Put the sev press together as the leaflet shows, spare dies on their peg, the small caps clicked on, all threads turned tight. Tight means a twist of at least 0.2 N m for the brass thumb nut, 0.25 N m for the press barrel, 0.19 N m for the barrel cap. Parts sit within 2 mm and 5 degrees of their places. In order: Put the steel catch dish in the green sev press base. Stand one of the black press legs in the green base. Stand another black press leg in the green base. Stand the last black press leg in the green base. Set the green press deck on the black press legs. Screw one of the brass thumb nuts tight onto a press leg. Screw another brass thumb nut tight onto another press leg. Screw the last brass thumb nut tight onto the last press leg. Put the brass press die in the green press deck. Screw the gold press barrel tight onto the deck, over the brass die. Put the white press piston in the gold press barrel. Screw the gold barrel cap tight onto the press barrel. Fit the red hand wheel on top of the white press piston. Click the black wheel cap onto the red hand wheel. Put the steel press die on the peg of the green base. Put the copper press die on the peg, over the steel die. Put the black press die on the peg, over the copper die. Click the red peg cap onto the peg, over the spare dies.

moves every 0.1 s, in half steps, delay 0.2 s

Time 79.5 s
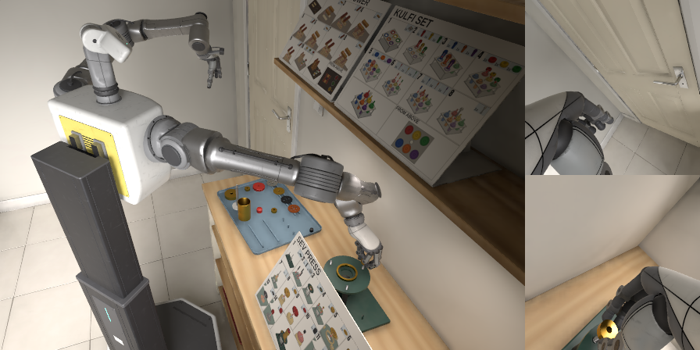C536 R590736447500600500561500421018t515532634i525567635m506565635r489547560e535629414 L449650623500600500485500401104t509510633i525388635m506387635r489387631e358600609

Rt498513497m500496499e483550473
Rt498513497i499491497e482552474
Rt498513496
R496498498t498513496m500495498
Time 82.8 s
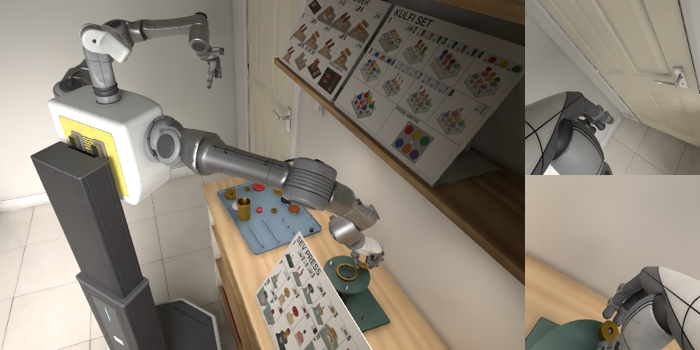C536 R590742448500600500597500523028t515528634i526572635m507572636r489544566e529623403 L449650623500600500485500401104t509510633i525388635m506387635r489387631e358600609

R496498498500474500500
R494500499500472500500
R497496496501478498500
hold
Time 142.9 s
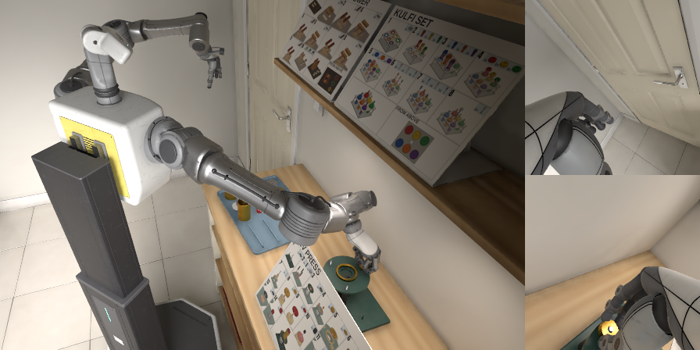C536 R590743448500600500569500428015t516535634i527565635m505567635r489547560e527649403 L449650623500600500485500401104t509510633i525388635m506387635r489387631e358601609

R495496497500520500500t503533486
Rt502533486
Rt502532486m501480490
Rt502532486
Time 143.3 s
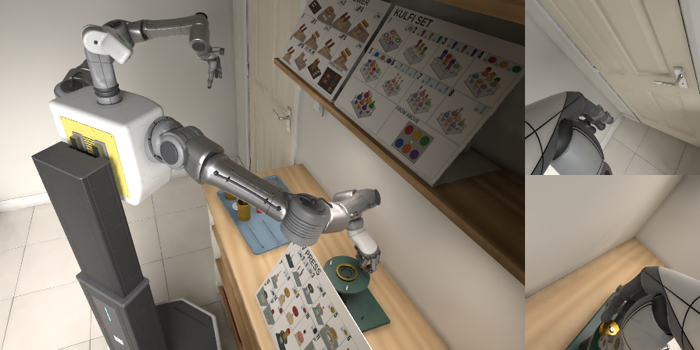C536 R590743448500600501554501416015t516535634i527564634m505569636r489547560e528653407 L450650623500600500485500401104t509510633i525388635m506387635r489387631e358601609

Rt502533486m500480490
R493496496500502500500t502533486i496487495
R496496495500524500500t502533486
R496496495500552500500t502533486e508544536
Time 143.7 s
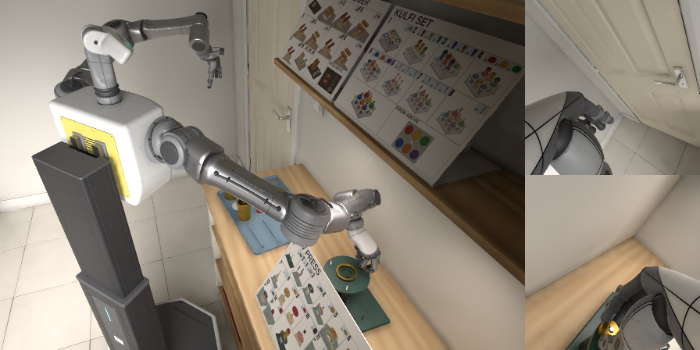C536 R590743448500600501553501415016t516535634i527564634m508569636r489547560e528653407 L449650623500600500485500401104t509510633i525388635m506387635r489387631e358601609

R494496494498550499500t502532486
R491496495498526499500t502531487i497490496
R489496494500508500500t502531486m498478489
Rt502531486
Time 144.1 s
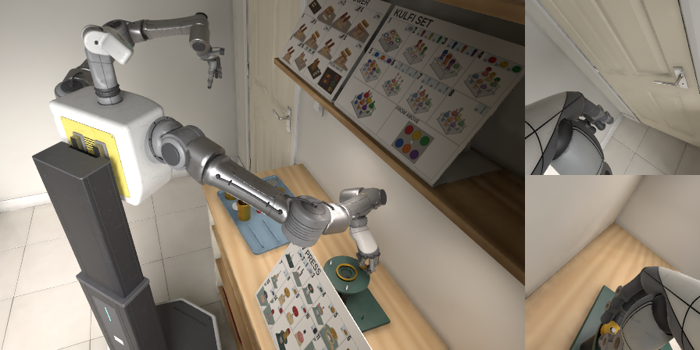C536 R591743448500600501531501405013t516536634i526562634m508570636r489547560e529658411 L450650623500600500485500401104t509510633i525388635m506387635r489387631e358601609

Rt502531486
Rt502531486
Rt502531486
R489496494500524500500t502530487m498477489
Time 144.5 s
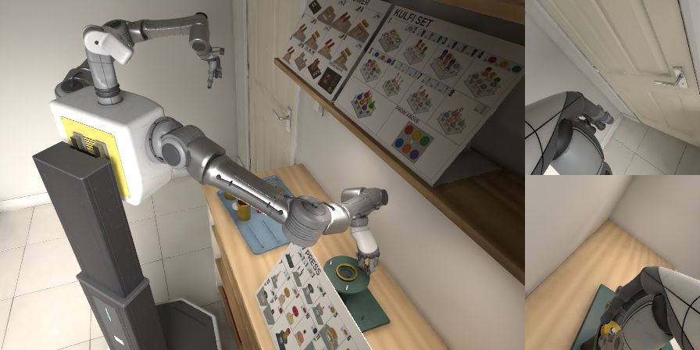C536 R591743448501600501528501404013t516536634i526561634m508570635r489547560e529659412 L450650623500600500485500401104t509510633i525388635m506387635r489387631e357601609

R490496493500552500500t502530487
R489496494499552502500t502530487
Rt502532486m496478490
Rt502533486
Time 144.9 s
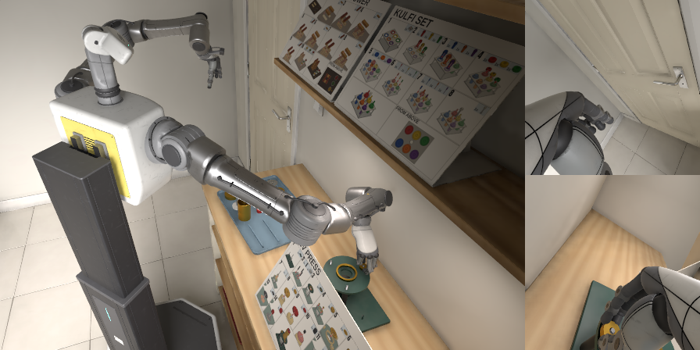C536 R591742448501600501506501400015t516535634i526563634m511570635r489547560e530661414 L450650623500600500485500401104t509510633i525388635m506387635r489387631e357601609

R488496496500502500500t503533486i497491497
Rt503533486m495478489
Rt503533486
R494496499500500500500t503533486m497477489
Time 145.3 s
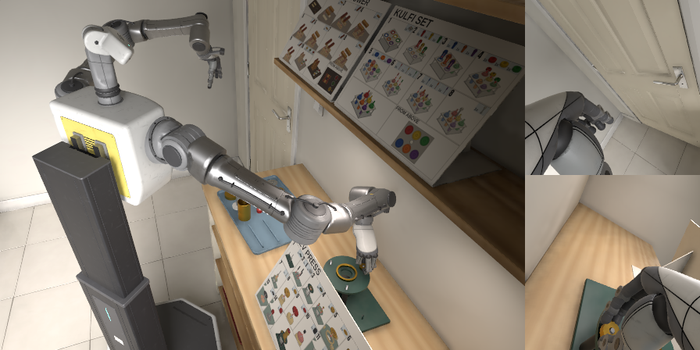C536 R591742448501600500501500400015t516535634i526563634m510570636r489547560e531662417 L450650623500600500485500401104t509510633i525388635m506387635r489387631e358601609

Rt503533486m500478489
Rt503533486
R498496499t503533486i497488495
Rt502533486
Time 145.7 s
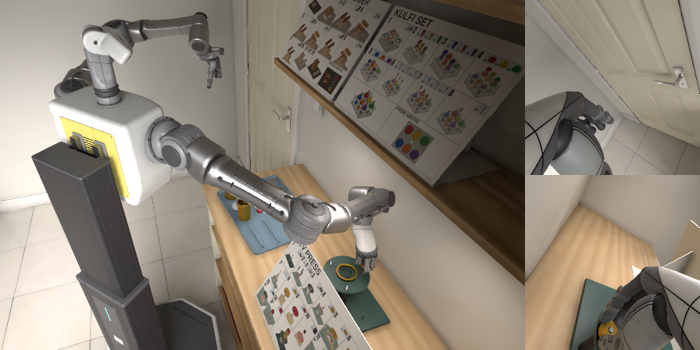C536 R590742448501600500501500400015t516535634i526564635m506569635r489547560e531662417 L449650623500600500485500401104t509510633i525388635m506387635r489387631e358601609

Rt502533486
Rt502533486
Rt502533486
Rt502533486
Rt501520493i498493497m500487494
Rt500504499i500499499m500498499
Rt500499500i500501500m500501500
hold
R496498500t500500499i500501500
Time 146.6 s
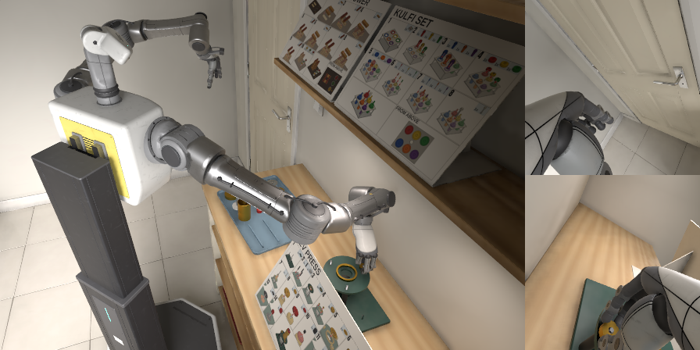C536 R591742448500600500501500400017t516534634i526565634m505569635r489547560e531662417 L449650623500600500485500401104t509510633i525388635m506387635r489387631e358601609

Rt500500499m500500499
Rt499497500i500504500m500503500
Rt499495500i499506500m501505500r500498504
Ri499507500m501505500r500499505
Rt500498500i499503501m501502500r500499506
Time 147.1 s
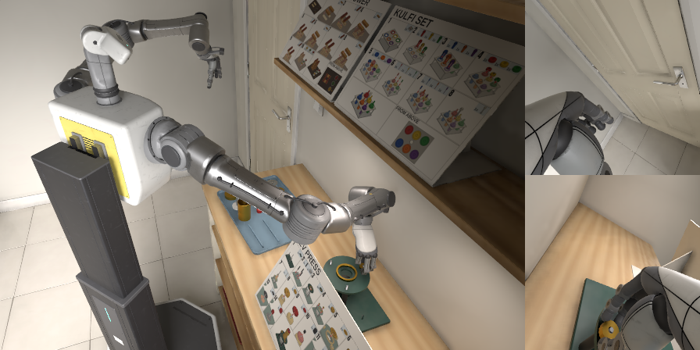C536 R590742448500600500501500400021t515532634i527567635m505572635r489547560e531662417 L449650623500600500485500401104t509510633i525388635m506387635r489387631e358601609

Rm501499500r500499506
Rt500501500m500497500
Rm500497500r500498504
hold
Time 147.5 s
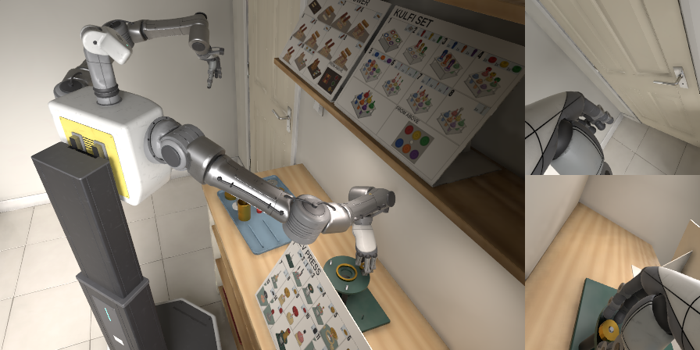C536 R590742448500600500501500400030t515528634i525573636m507576635r489545567e531663417 L449650623500600500485500401104t509510633i525388635m506387635r489387631e358601609

hold
R496470500t500498500i500502500m500502500r500500501
R488450505500496500500t499496500i500504500m500504500e511456492
R466458534500472500500
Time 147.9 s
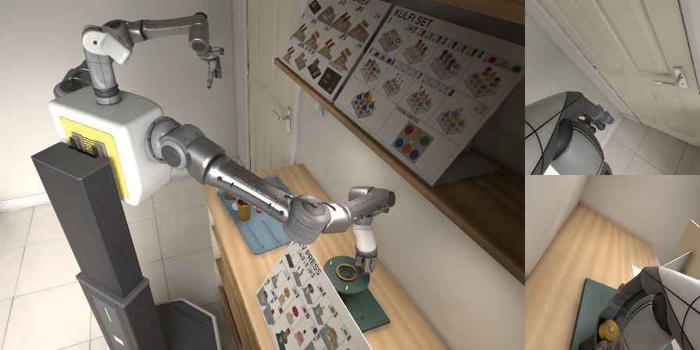C536 R590742448500600500501500400028t515528634i525573636m507573635r489543571e531663417 L449650623500600500485500401104t509510633i525388635m506387635r489387631e358601609

R443486565500444500500
R430508585500428500500
R427516590499424502500
R428522588499424502500
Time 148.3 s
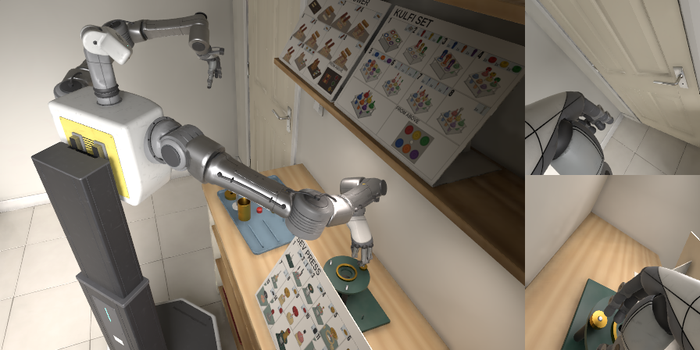C536 R585736455501600500520500402035t514525634i525577636m507577635r489543571e532655414 L449650623500600500485500401104t509510633i525388635m506387635r489387631e358601609

R430520588502424501500e501516512
R430520589502426501500
R428520588502426501500
R427520590502424501500
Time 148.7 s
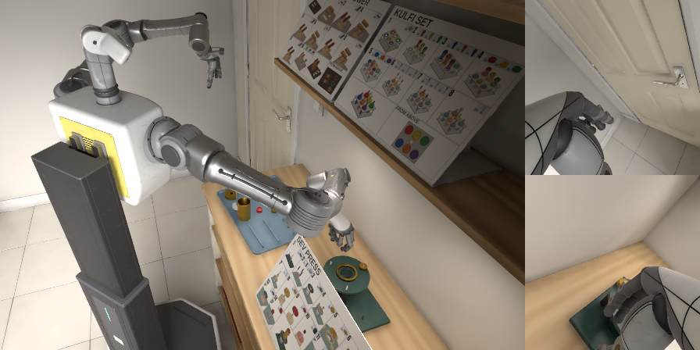C536 R571740473501600500568499427036t514525634i525577636m507577635r489543571e532655415 L449650623500600500485500401104t509510633i525388635m506387635r489387631e358601609

R428520588502424501500
R430520589502424501500e501526523
R430522589502424501500e499530522
R430522589502424501500
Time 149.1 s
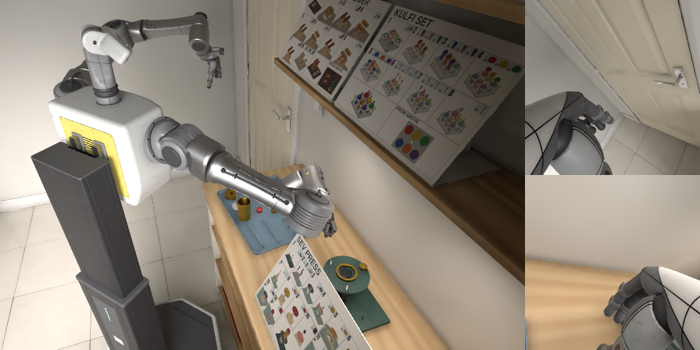C536 R556745492500600500596500472036t514525634i525577636m507577635r489543571e533659419 L449650623500600500485500401104t509510633i525388635m506387635r489387631e358601609

R430520589502426501500
R429520587502426501500
R428520588502424501500e502526535
R430522589502424501500e500530538
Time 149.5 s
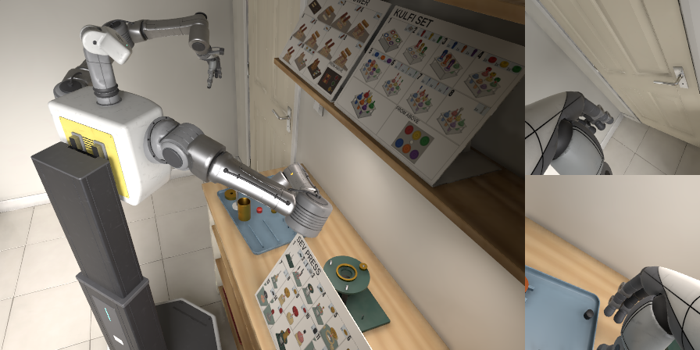C536 R542750510500600499597500525036t514525634i525577636m507577635r489543571e534664425 L449650623500600500485500401104t509510633i525388635m506387635r489387631e358601609

R431522590502424501500e502526547 L496498498
R433520587502426501500
R435518583504428502500
R446516571504440502500
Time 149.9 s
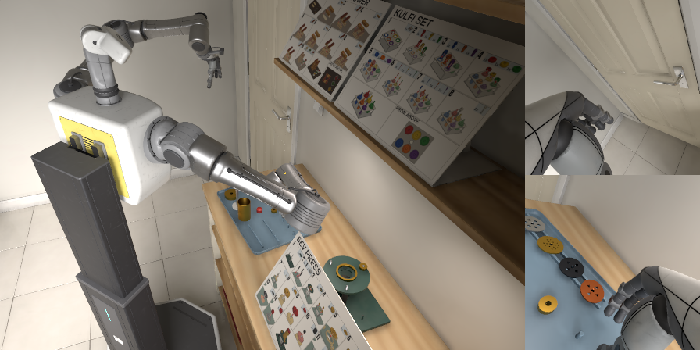C536 R528755529500600499570501572036t514525634i525577636m507577635r489543571e534669433 L449650623500600500485500401104t509510633i525388635m506387635r489387631e358600609

R460512553502456501500
R478504529502476501500
hold
hold
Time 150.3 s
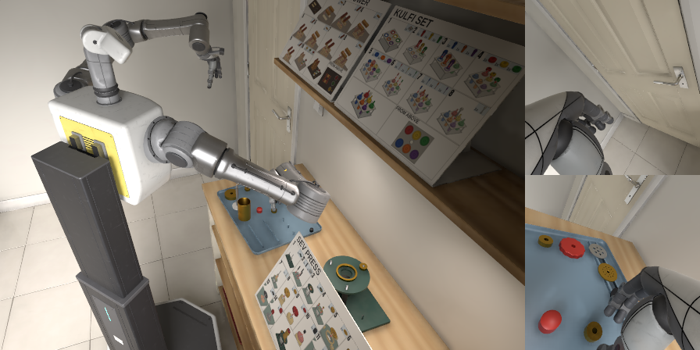C536 R517759544501600500533500594036t514525634i525577636m507577635r489543571e536670445 L449650623500600500485500401104t509510633i525388635m506387635r489387631e358600609

hold
hold
hold
R497500501
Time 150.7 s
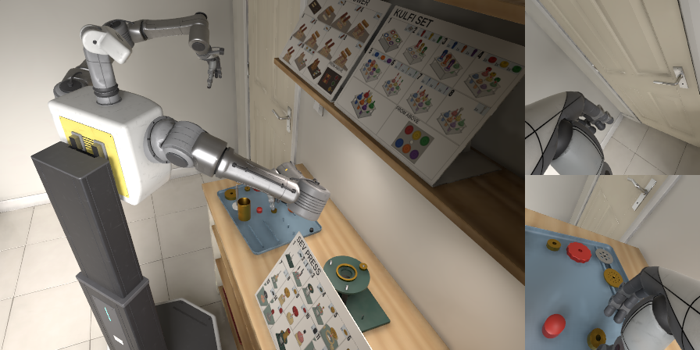C536 R516759545500600500530500595036t514525634i525577636m507577635r489543571e536670446 L449650623500600500485500401104t509510633i525388635m506387635r489387631e358600609

R497500501
hold
hold
R498516499
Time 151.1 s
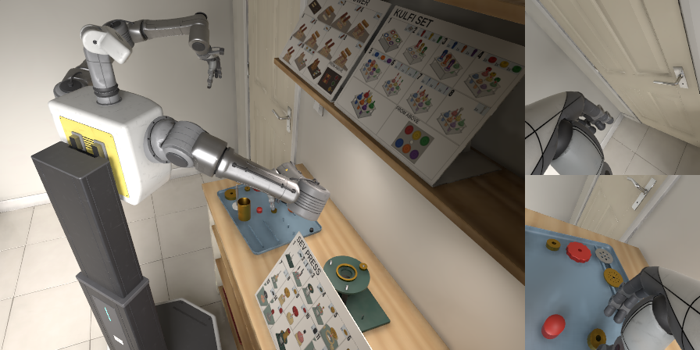C536 R516759545500600500530500595036t514525634i525577636m507577635r489543571e536670446 L449650623500600500485500401104t509510633i525388635m506387635r489387631e358600609

R498534499
R496540498
R498530499
R498516499
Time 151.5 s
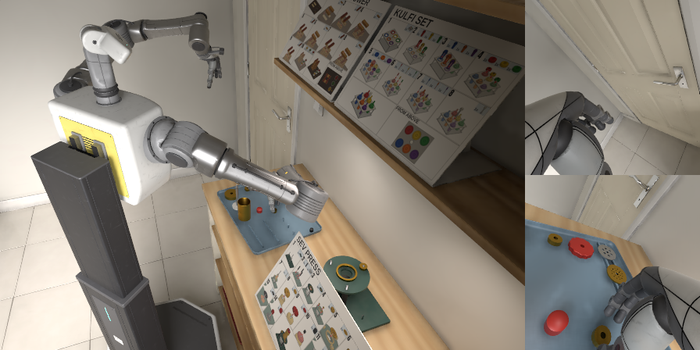C536 R516764545500600500530500595036t514525634i525577636m507577635r489543571e535672447 L449650623500600500485500401104t509510633i525388635m506387635r489387631e358600609

hold
hold
R496498498
Rt500501500i500497500m500498500
Rt501504501i500494500m500495500
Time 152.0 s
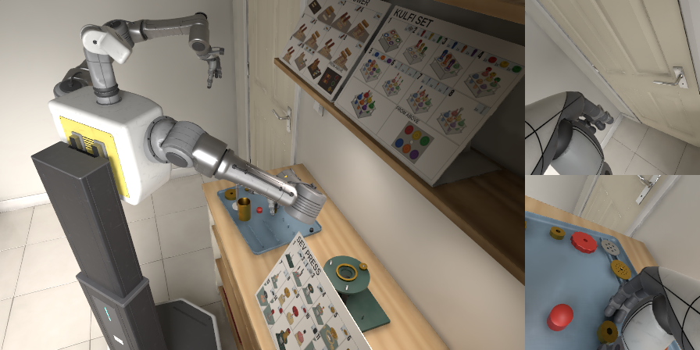C536 R516767545500600500530500595036t514525634i525577636m507577635r489543571e534675448 L449650623500600500485500401104t509510633i525388635m506387635r489387631e358600609

hold
Rt501504500i500494500m500495500
Rt501506500i500494500m500495500
Rt501506500i500494500m500495500
Ri500494500m500495500
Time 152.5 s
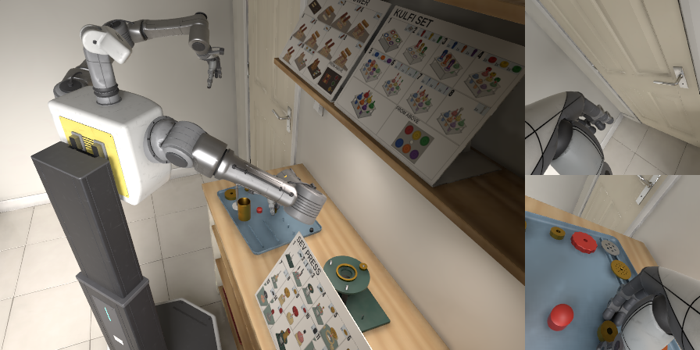C536 R516767545500600500530500595027t515528635i525571636m507572635r489543571e534675447 L449650623500600500485500401104t509510633i525388635m506387635r489387631e358600609

Rt500500499i500499499m500495500
Rt501505499i500496499m500499500
Rt501512497i499494498m500497498r500500498
Rt502517496i499492498m500496497r500500497
Rt502516496r500500497
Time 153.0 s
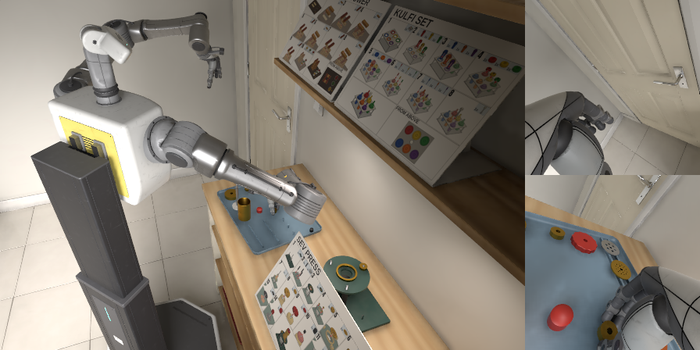C536 R516767545500600500530500595020t515529635i526566636m507566636r489543571e534675448 L449650623500600500485500401104t509510633i525388635m506387635r489387631e358600609

R498494499t501515496m500494498r500500497
R498474499t501515496i498491497r500500497
R501448494500504500500t501515496r500500497
R510424473500518500500t501516496r500500497
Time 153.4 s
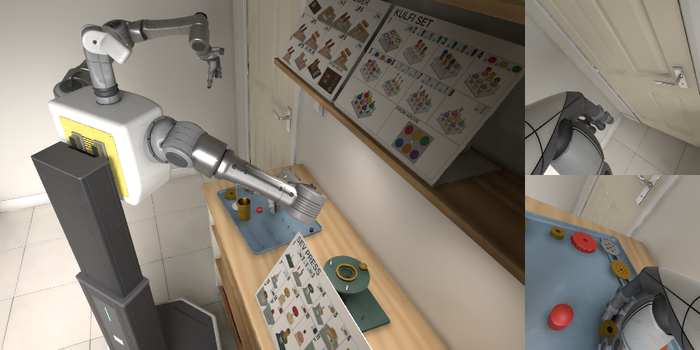C536 R516767545500600500530500595018t515532634i526566636m507567635r489544568e534675447 L449650623500600500485500401104t509510633i525388635m506387635r489387631e358600609

R519418451500534500500t502516495m500494497r500501497
R531428430500550500500t502516495r500501497
R539442414498562499500t502516495r500501497
R544460405498568499500t501516496r500501498
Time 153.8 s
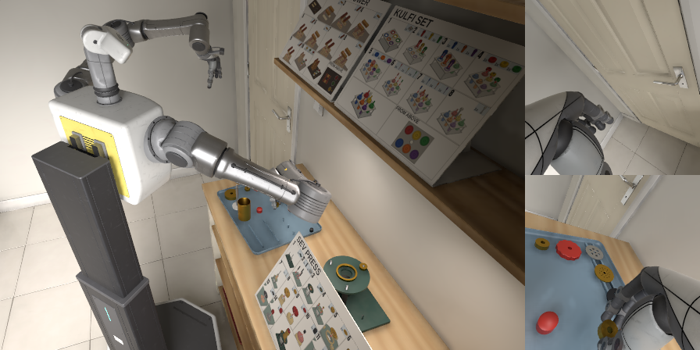C536 R519754540500600501541500591018t515532634i526566636m507566635r489544564e536668441 L449650623500600500485500401104t509510633i525388635m506387635r489387631e358600609

R548470401498572499500t501516496
R549480399498574499500t501516496r500502499
R550484398498576499500t502516496
R548488397498576499500t502516495
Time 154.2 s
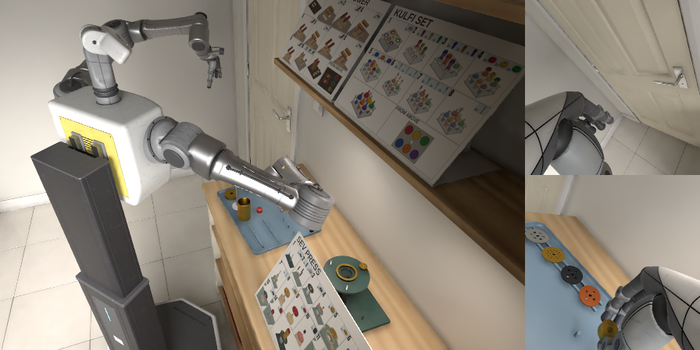C536 R528745522500600501577500563018t515532634i526566636m507566635r489545561e535661428 L449650623500600500485500401104t509510633i525388635m506387635r489387631e358600609

R549488397498576499500t502516495
R548488397498574499500t502516495e489486465
R548488397498576499500t502516496
R548488397498576499500t502515496
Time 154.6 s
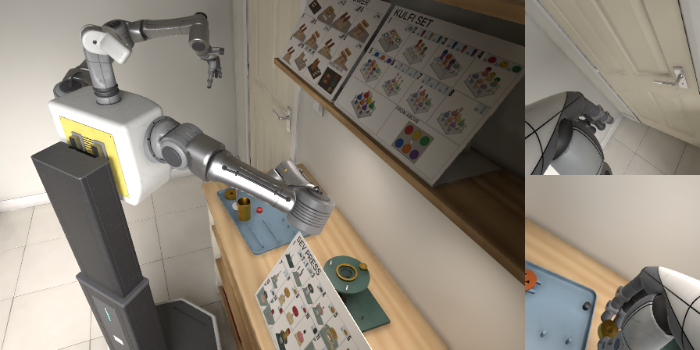C536 R538742501499600501599500515018t516532634i526566636m507567635r489547560e534656418 L449650623500600500485500401104t509510633i525388635m506387635r489387631e358600609

R550486398496576500500t502515496
R548486397497574501500t502516496
R548486397498574499500t502516496
R548488397498574499500t502516496e489478474
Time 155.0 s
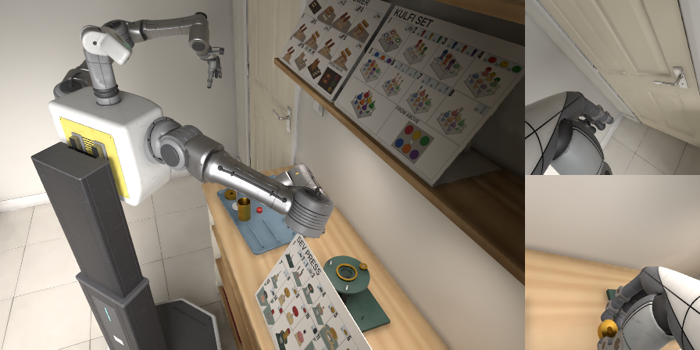C536 R549739480500600501593501463018t515532634i526566636m507567635r489547560e532651411 L449650623500600500485500401104t509510633i525388635m506387635r489387631e358601608

R546488402497572501500t502516496e489488478
R538490416497560501500t502516495
R529490438498544499500t502516495
R515492467498524499500
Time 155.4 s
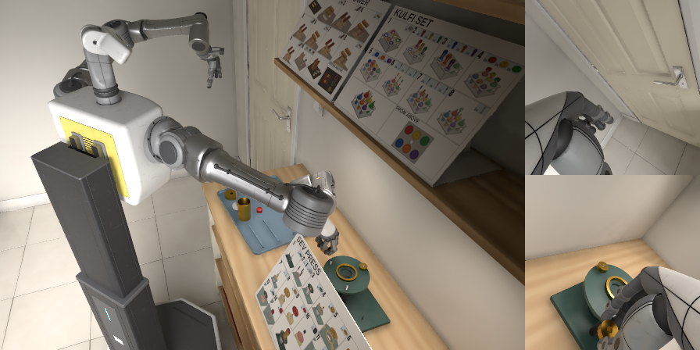C536 R559737460500600501563501422018t515532635i526566636m507567635r489547560e529644405 L449650623500600500485500401104t509510633i525388635m506387635r489387631e358601609

R504496488498510499500t502516496
Rt502515496
R496498498t502516496
Rt502516496
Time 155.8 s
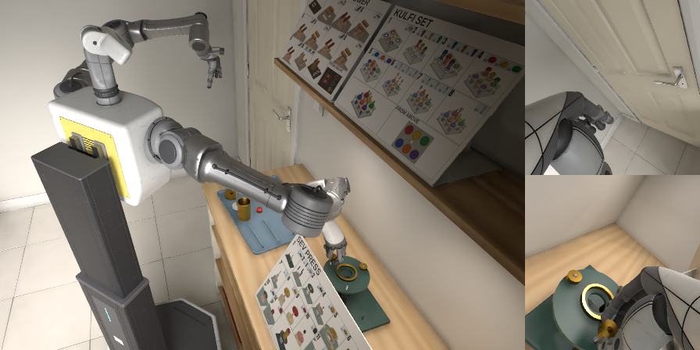C536 R563736452500600500545500411018t516532634i526566636m507567635r489547560e529643404 L449650623500600500485500401104t509510633i525388635m506387635r489387631e358601609

Re510484515
Re520462526
Re524450536
Re521452532
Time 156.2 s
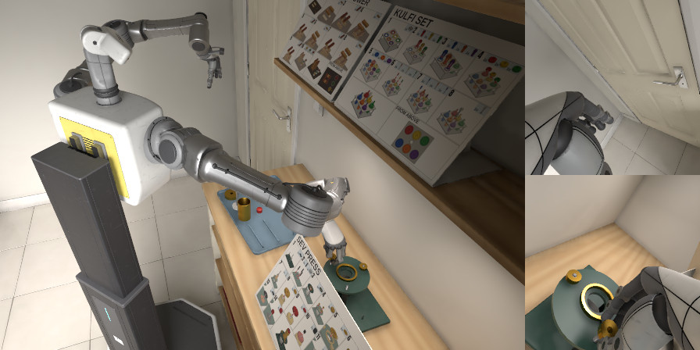C536 R563736452500600500545500411018t515532635i526566636m507567635r489547560e529642405 L449650623500600500485500401104t509510633i525388635m506387635r489387631e358601609

Re517460532
Re514468528
Re513472527
Re509478521
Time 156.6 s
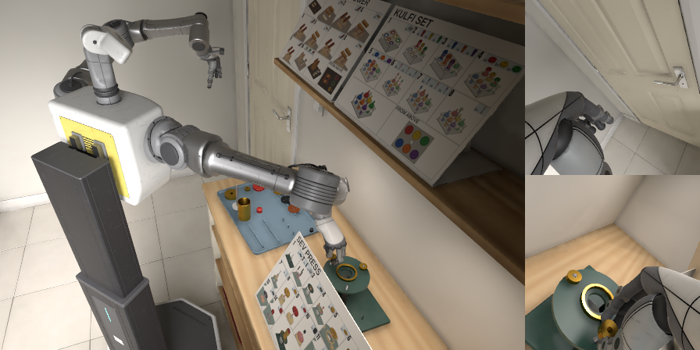C536 R563736452500600500545500411018t515532635i526566636m507567635r489547560e534632411 L449650623500600500485500401104t509510633i525388635m506387635r489387631e358601609

hold
hold
hold
R497502501
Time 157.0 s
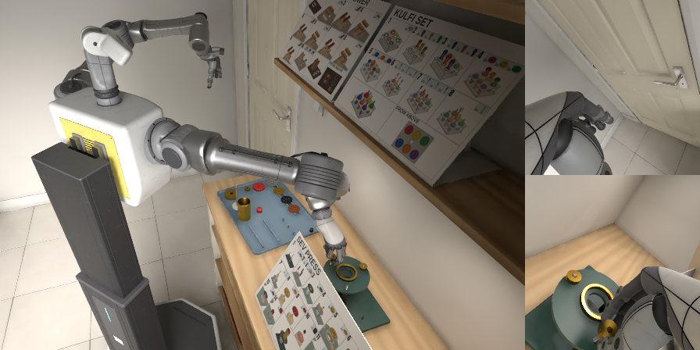C536 R563736452500600500545500411018t515532635i526566636m507567635r489547560e535627415 L449650623500600500485500401104t509510633i525388635m506387635r489387631e358601608

R495508504
R495514504
R496518500
R496522498
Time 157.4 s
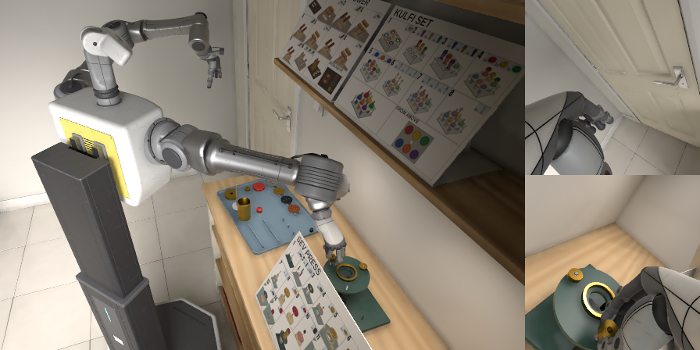C536 R563738452500600500545500411018t515532635i526566636m507567635r489547560e535628415 L449650623500600500485500401104t509510633i525388635m506387635r489387631e358601608

R496520498
R496512500
hold
R497498501
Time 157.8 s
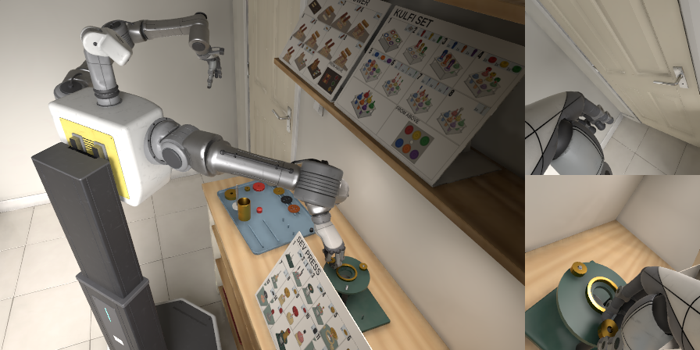C536 R563742452500600500545500411017t516533635i526566636m507567635r489547560e536632416 L449650623500600500485500401104t509510633i525388635m506387635r489387631e358601608

hold
R497498501500506500500t502517494i498488496m499492497
R498498499500542500500t503521493i497486495m499490496
R498498499500582500500t503521492
R497498501500604500500t503522492
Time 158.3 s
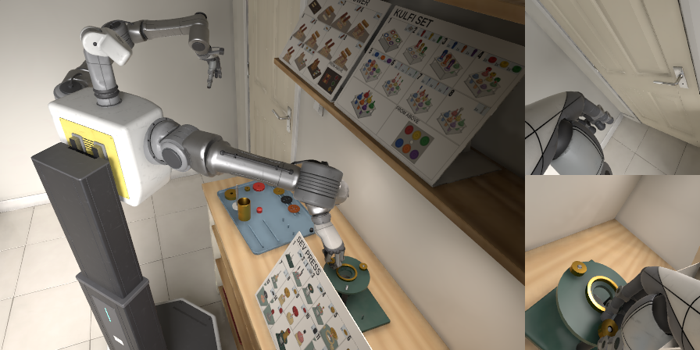C536 R563742452500600500541500409017t516533634i527566636m507567635r489547560e536633416 L449650623500600500485500401104t509510633i525388635m506387635r489387631e358601608

R497498501500608500500t503522492
R497498501500608500500t503521493
R496498500500608500500t502521493
R496498500501608498500t502521493
